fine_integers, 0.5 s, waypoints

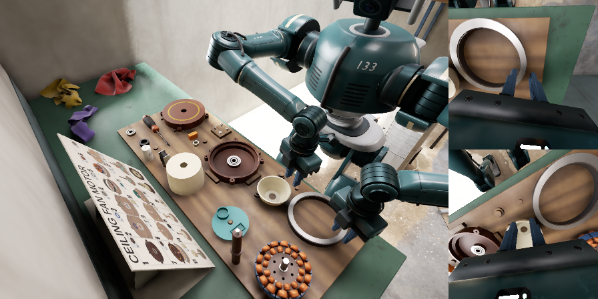R 341 65 913, -1 -1 -100, 24 97 -1, 26. L 369 249 891, 0 -1 -100, 24 97 -1, 26. Base. Camera 780 286 1485, -45 -55 -71, -76 64 -1
34104,6523,91261,-3814,-31123,115,2605,36912,24887,89108,-3846,-31170,157,2578,0,0,0

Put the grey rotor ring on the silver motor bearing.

33221,10229,89122,-4067,-31122,-32,2605,36923,24886,89092,-3845,-31171,166,2578,-24,-8,0
